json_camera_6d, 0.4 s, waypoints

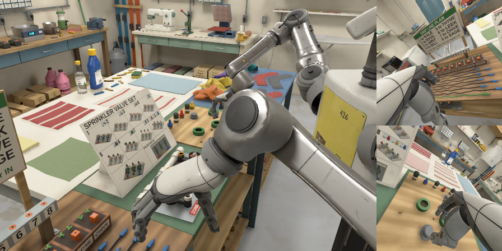R 152 -37 1425, -1 89 45, -66 -35 67, 41, tips 14 22 134, 26 79 135, 7 79 135, -11 43 71. L -16 170 518, 0 89 46, 100 -1 3, 104, tips 9 10 133, 25 -112 135, 7 -113 135, -11 -113 131. Base. Camera 1567, 1 -89 -46
{"right": {"position": [0.152, -0.037, 1.425], "rotation": [-0.754, 0.292, -0.589, -0.657, -0.347, 0.669], "gripper": 0.041, "thumb": [0.014, 0.022, 0.134], "index": [0.026, 0.079, 0.135], "middle": [0.007, 0.079, 0.135], "ring": [-0.011, 0.043, 0.071]}, "left": {"position": [-0.016, 0.170, 0.518], "rotation": [-0.037, -0.456, 0.889, 0.999, -0.013, 0.035], "gripper": 0.104, "thumb": [0.009, 0.010, 0.133], "index": [0.025, -0.112, 0.135], "middle": [0.007, -0.113, 0.135], "ring": [-0.011, -0.113, 0.131]}, "base": [0.000, 0.000, 0.000]}

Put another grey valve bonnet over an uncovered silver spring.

{"right": {"position": [0.155, -0.003, 1.452], "rotation": [-0.756, 0.292, -0.586, -0.655, -0.350, 0.670], "gripper": 0.041, "thumb": [0.013, 0.022, 0.134], "index": [0.026, 0.080, 0.135], "middle": [0.007, 0.079, 0.135], "ring": [-0.011, 0.043, 0.070]}, "left": {"position": [-0.017, 0.170, 0.518], "rotation": [-0.037, -0.456, 0.889, 0.999, -0.012, 0.035], "gripper": 0.104, "thumb": [0.009, 0.010, 0.133], "index": [0.025, -0.112, 0.135], "middle": [0.007, -0.113, 0.135], "ring": [-0.011, -0.113, 0.131]}, "base": [0.000, 0.001, 0.000]}
